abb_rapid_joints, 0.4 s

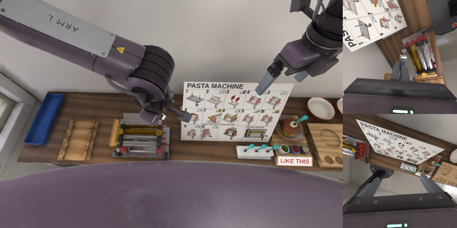R joints 156 58 -138 126 -83 31 127, 377 -279 437, 0 0 -100, 34 -94 0, 110. L joints 110 16 -115 125 -69 -12 75, 380 41 275, 30 1 -95, -81 53 -25, 3. Torso joints 932. Base. Head 0 63. Camera 119 -2 773, 45 0 -89, 0 -100 0
T_ROB_R: MoveAbsJ [155.9,57.9,-137.5,126.4,-82.5,31.3,126.6], vmax, fine, tool0;
T_ROB_R: g_MoveTo 110.0;
T_ROB_L: MoveAbsJ [109.6,15.8,-114.7,125.4,-69.3,-12.0,74.9], vmax, fine, tool0;
T_ROB_L: g_MoveTo 2.9;
Set_torso [931.9];
Set_base [0.0,0.0,0.0];
Set_head [-0.1,62.9];

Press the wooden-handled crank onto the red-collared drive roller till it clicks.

T_ROB_R: MoveAbsJ [155.9,57.9,-137.5,126.4,-82.5,31.4,126.7], vmax, fine, tool0;
T_ROB_L: MoveAbsJ [116.0,4.1,-109.8,126.8,-70.3,-5.3,71.7], vmax, fine, tool0;
T_ROB_L: g_MoveTo 0.2;
